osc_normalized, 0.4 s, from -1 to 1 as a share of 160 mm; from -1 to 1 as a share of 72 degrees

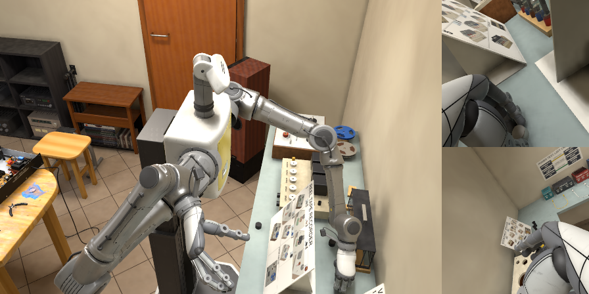R 258 -533 609, 91 -9 -39, -16 -97 -16, 104, tips 9 -10 133, 25 112 135, 7 113 135, -11 113 131. L 585 -137 16, 0 0 -100, -9 100 0, 17, tips 16 -33 135, 26 -66 136, 7 -65 135, -11 -44 71. Base. Camera 336 -1033 1305, -17 77 -61, 98 21 -1

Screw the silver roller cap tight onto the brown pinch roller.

[0.000, 0.000, 0.000, 0.000, 0.000, 0.000, -1.00, 0.000, 0.000, 0.000, 0.000, 0.000, 0.000, 0.000, 0.000, 0.000, 0.000, 0.000, 0.000, 0.000, 0.000, 0.000, 0.000, 0.000, 0.000, 1.00, 0.010, -0.091, -0.024, -0.006, 0.040, -0.012, 0.000, 0.010, -0.010, 0.003, -0.001, -0.015, 0.000, 0.000, 0.000]
